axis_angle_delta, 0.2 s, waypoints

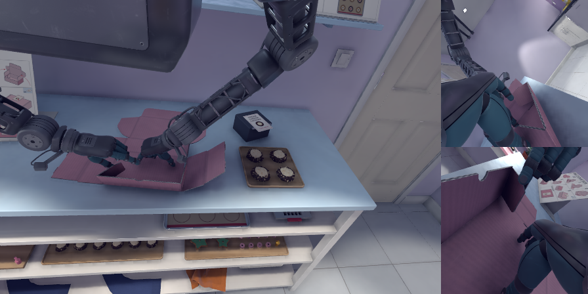R 254 -30 12, 29 1 -96, -2 100 0, 74, tips 14 -14 122, 15 107 123, 6 44 74, -10 40 66. L 159 38 86, 27 -54 -80, 15 84 -52, 54, tips 14 0 124, 15 -93 125, 6 -44 74, -10 -40 66. Base. Camera -351 -196 624, 77 -6 -64, 3 -99 13

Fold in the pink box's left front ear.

right position: 0.0 -0.1 -0.8; rotation: 0.96 0.28 -0.01 0.8; gripper: 5.9; thumb: 0.8 0.8 0.2; index: 0.2 0.1 0.0; middle: 0.0 0.0 0.0; ring: 0.0 0.0 0.0
left position: -2.1 -2.0 -1.2; rotation: 0.00 1.00 0.01 2.9; gripper: 5.2; thumb: 0.0 -0.2 0.0; index: 0.0 0.0 0.0; middle: 0.0 0.0 0.0; ring: 0.0 0.0 0.0
base: 0.0 0.0 0.0
